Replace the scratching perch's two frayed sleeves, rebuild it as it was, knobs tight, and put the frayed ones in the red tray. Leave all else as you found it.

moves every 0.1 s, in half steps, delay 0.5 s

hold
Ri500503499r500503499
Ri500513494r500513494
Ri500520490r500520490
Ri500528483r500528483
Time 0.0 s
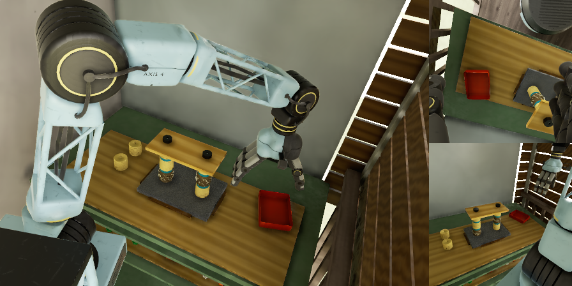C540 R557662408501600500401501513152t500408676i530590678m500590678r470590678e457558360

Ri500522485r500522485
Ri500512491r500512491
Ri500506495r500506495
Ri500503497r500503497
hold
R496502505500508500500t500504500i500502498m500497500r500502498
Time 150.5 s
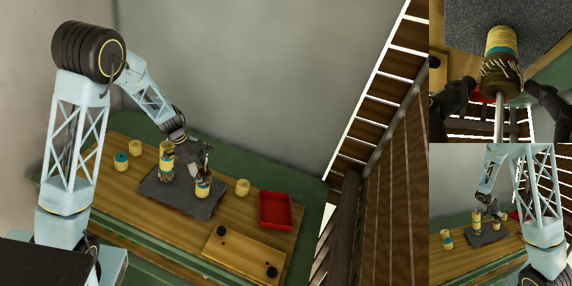C540 R516729476553585498504500600063t500455676i530622660m500542678r470625657e443583411

R500498500t500514496i500494505m500476493r500493506
R500488500i500492506r500492506
R500474500t500516496i500491506m500476493r500492506
R500452500i500493505r500492506
R500430500i500492505r500492505
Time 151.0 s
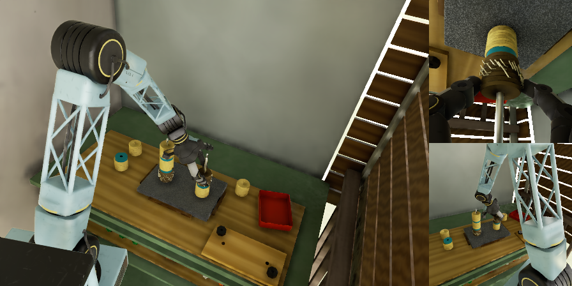C540 R516729476553585498504500600051t500461676i530620661m500536678r470622659e443583411

R500412500i500492505r500492505
R500402500r500492505
R500400500i500495503r500492505
R500400500i500496502r500492505
R500412500
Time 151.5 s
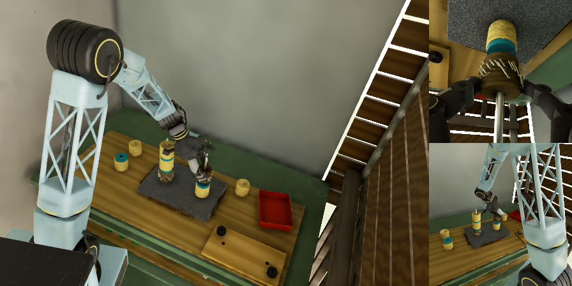C540 R516720476553585498504500600050t500462676i530609669m500535678r470610668e442580404

R501426502
R508450501i500497501r500499500
R520468500499502498500
R542490499500506500500
R562506498500512500500i500497501r500498500
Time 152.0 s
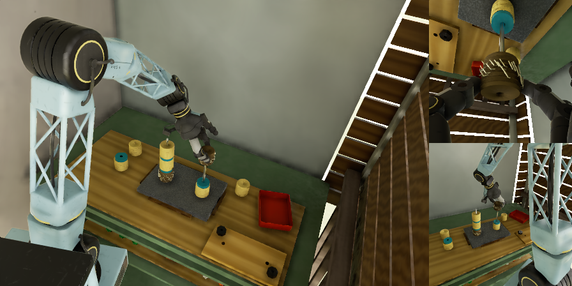C540 R516695476553585498504500600050t500462676i530600674m500535678r470599675e438575388

R580522497500522500500
R590532499499532498500
R593538500499538498500
R593540500502538499500
R592540498502536499500
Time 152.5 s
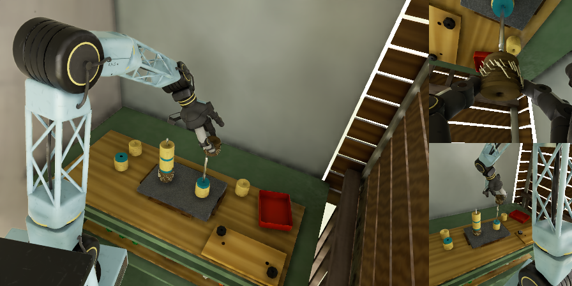C540 R523689475552585496509500600050t500462676i530597675m500535678r470597675e439575389

R592542498502536499500
R590546499499538498500
R587548499499538498500
R587550499500536500500
R587550499502536499500e573566560
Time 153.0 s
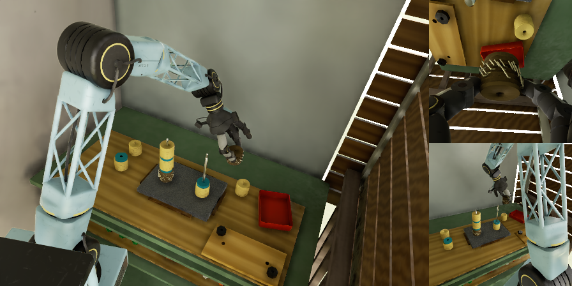C540 R547698475548585480539500592050t500462676i530595676m500535678r470595676e451583408

R586552497502536499500e575572556
R584554499500536497500e576580553
R582558498499536498500
R580562497500536500500
R573564497502530499500
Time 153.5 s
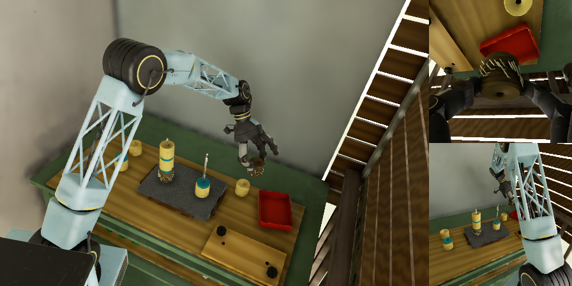C540 R569710474539585464567501574050t500462676i530595676m500535678r470595676e468599427

R560562497502522499500
R537552499
R520538500500504497500
R506518501
hold
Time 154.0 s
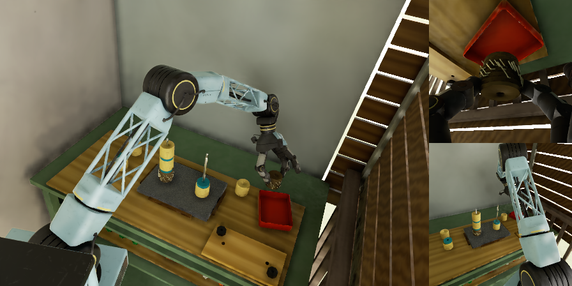C540 R589725473526585454587501550050t500462676i530595676m500535678r470595676e488621439

hold
hold
R495510496
R492524493
R491542492
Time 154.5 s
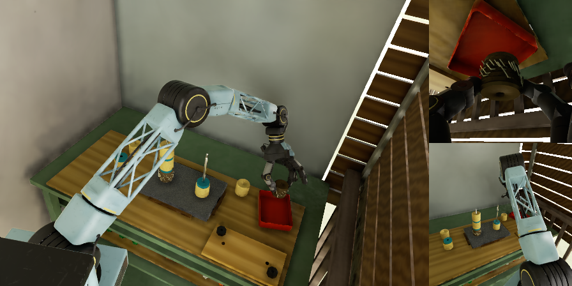C540 R595734473524585453590500545050t500462676i530595676m500535678r470595676e493630442

R494552492
R495554494
R498548497
R499536498
R500524500t500511498m500482496r500499501
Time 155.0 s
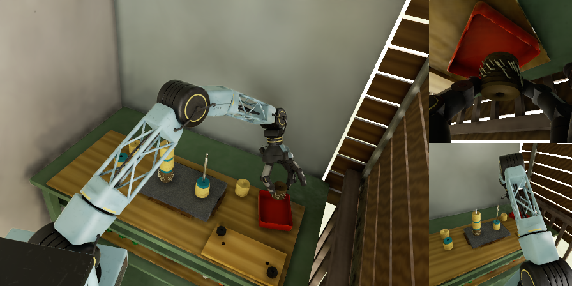C540 R594738472524585453589499545050t500462676i530595676m500535678r470595676e493630443

R500512500t500504499m500494499r500499500
Rt500499500m500501500r500500499
R500502500r500501500
Rt500499500r500501500
R500502500t500499500m500500499
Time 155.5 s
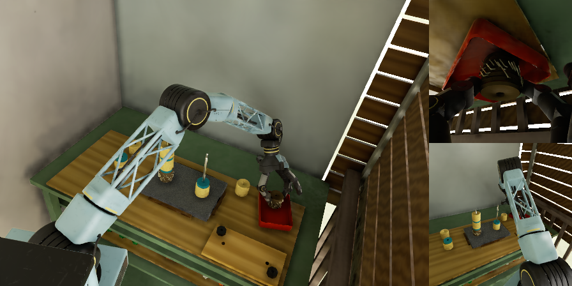C540 R593749471524585453589500545050t500462676i530595676m500535678r470595676e494635445

Rt500497500m500502500
R500498500t500493500i500510495m500507500r500509495
R500492500t500493500i500519489m500507500r500517491
R500478500t500495500i500520488m500505500r500517490
R498466501t500499500i500518488m500501500r500516490
R495460504t500498500i500511492m500502500r500513490
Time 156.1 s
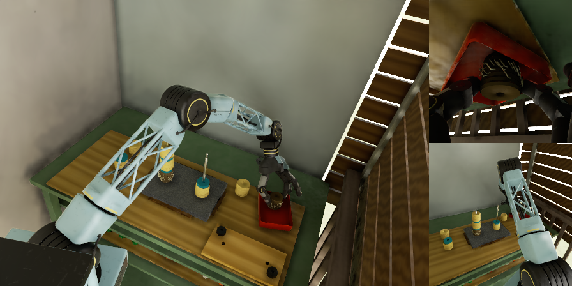C540 R593750471524585453589499545055t500460676i530595676m500538678r470596676e494635445

R490464510t500498500i500508494r500510492
R473464521498498501500i500505496r500506495
R454460532498496501500
R431456545500490500500
R416458549500486500500
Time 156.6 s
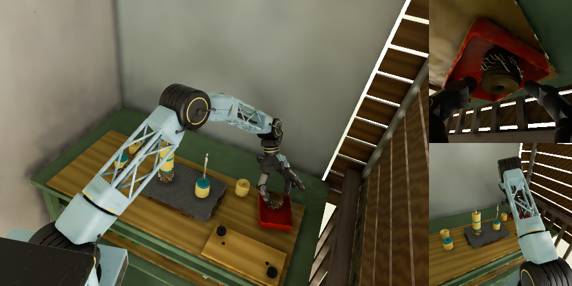C540 R593746471524585453589499545067t500454676i530618662m500544678r470616664e493632444

R406458551500480500500e436444496
R403460551498474501500
R402462549498470501500
R399466549500470500500
R399466549500470500500
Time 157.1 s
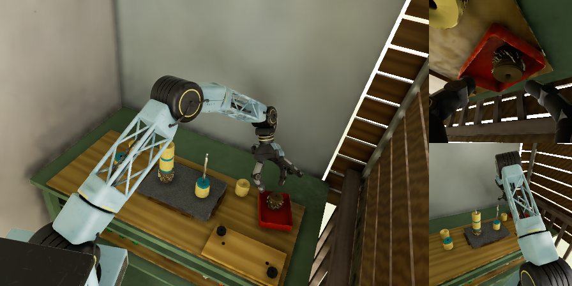C540 R582736479526585454587499549070t500452676i530625657m500546678r470624657e483624445

R399468546501468502500
R400470543498468501500
R397472543498470501500
R395474544500470500500
R397474543501468502500
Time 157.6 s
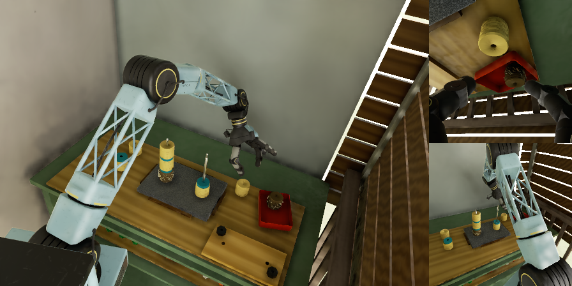C540 R558726492537585462573499569070t500452676i530625657m500546678r470624657e465609441

R397474540500468500500
R395476540498468501500
R392480539498468501500
R395482537500470500500e465476474
R394484535500470500500e466478475
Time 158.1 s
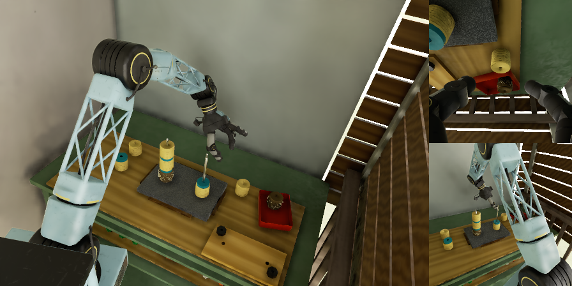C540 R532719504546585473551499586070t500452676i530625657m500546678r470624657e449599435

R393486534500468500500
R390488531501468502500
R391490528501468502500
R392492527498470501500
R389498526498468501500
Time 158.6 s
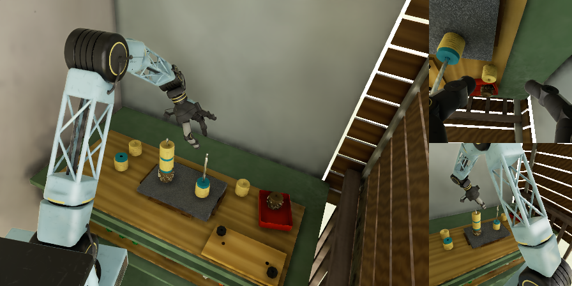C540 R505713514552584487525500597070t500452676i530625657m500546678r470624657e438593429

R386502521500468500500
R390506513500468500500
R389514506500468500500
R391522502501468502500
R393530491501470502500
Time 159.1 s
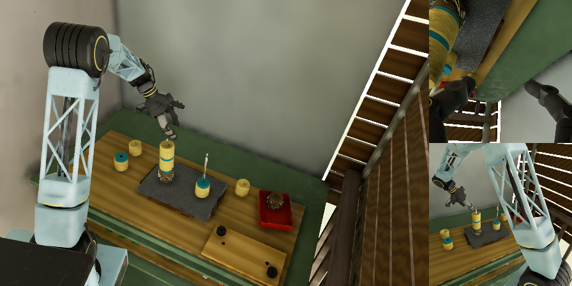C540 R477711522553585502497500600070t500452676i530625657m500546678r470624657e429589424

R397538480500470500500
R409554466498474501500
R422564454500478503500
R442566446500484503500
R459562446500490500500
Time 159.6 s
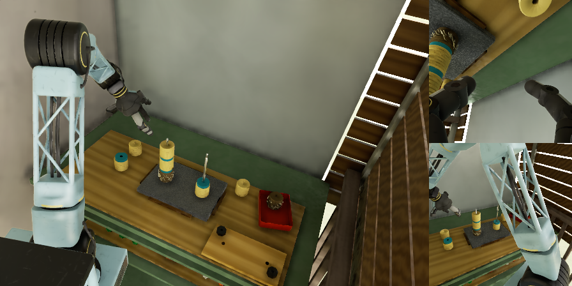C540 R448714525551584517468500595070t500452676i530625657m500546678r470624657e421587420

R477550457
R490534470
R498516484
hold
hold
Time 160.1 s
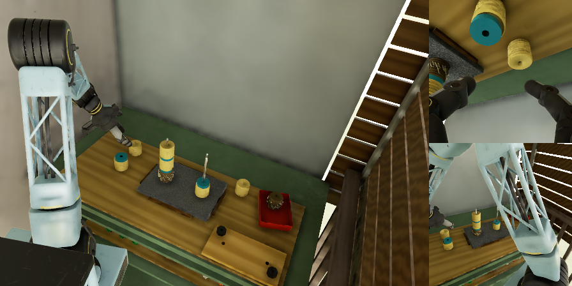C540 R428728515546585526451500587070t500452676i530625657m500546678r470624657e413587419

hold
R503508498t500501500
R505522494t500504500i500499501m500495500e506506511
R507538492t500501500i500500499m500499500e500514520
R506546495t500502500m500498500e492518526
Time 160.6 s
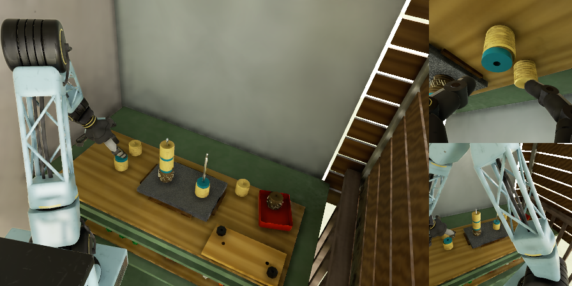C540 R426735510546585527450500587070t500452676i530625657m500546678r470624657e411587419

R503542498e487516525
R502532499i500503497
R502516499i500503497
Ri500503497
hold
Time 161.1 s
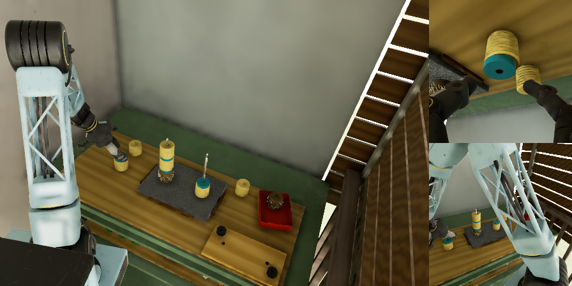C540 R427741509546585526450500587066t500454676i530622660m500544678r470624657e411590423

Rt500502500i500506495m500498500
Rt500505500m500495500
Rt500508500m500492500
Rt500511500m500490500
Rt500512500m500489500
Rt500504500m500497500
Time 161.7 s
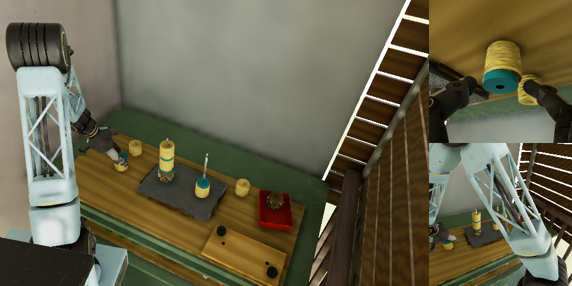C540 R427746508546585526450500587065t500454676i530618662m500543678r470624657e409592426

R500500500t500503499i500499501m500495499r500499501
Rt500505498i500495504m500490497r500496504
Rt500507498i500491508m500487497r500492507
R500496500m500488497r500491507
R500492500t500508498i500492506m500488497r500492506
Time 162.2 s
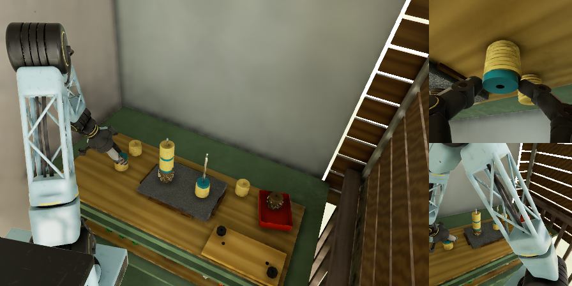C540 R427746508546585526450500587045t500465676i530625657m500533678r470624657e410592426

R500492500i500492506r500492506
Ri500492506r500492505
Ri500492505r500492505
Ri500496503
Rr500493504
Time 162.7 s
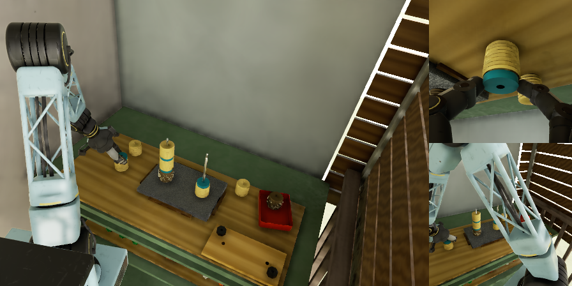C540 R427745508546585527450500587043t500466676i530616665m500532678r470615665e410591425

R498502501i500498501
R497504502i500500499r500494503
R497506502
R498506501t500506499i500505497m500491498
R500504500t500502500i500503498m500497500r500501499
